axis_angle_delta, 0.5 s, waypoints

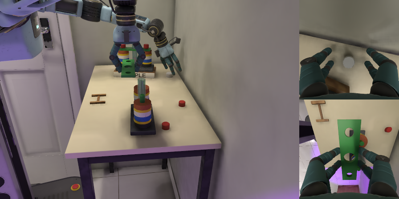R 384 -161 183, 0 1 -100, 96 -26 0, 36, tips 18 -26 130, 19 27 131, -19 27 131, -19 -26 131. L 694 150 46, 42 -2 -91, -3 -100 0, 80, tips 19 48 131, 19 -49 131, -19 -48 131, -19 49 131. Base. Camera 201 -882 424, 30 85 -44, 94 -34 0

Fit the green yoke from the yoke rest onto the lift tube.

right position: 2.9 -5.2 -1.2; rotation: -0.27 0.24 -0.93 1.2; gripper: 2.2; thumb: 0.0 1.1 -0.3; index: 0.0 -1.9 -0.6; middle: 0.0 -1.8 -0.6; ring: 0.0 1.7 -0.5
left position: 0.0 0.0 0.0; gripper: 8.0; thumb: 0.0 0.0 0.0; index: 0.0 0.0 0.0; middle: 0.0 0.0 0.0; ring: 0.0 0.0 0.0
base: 0.0 0.0 0.0
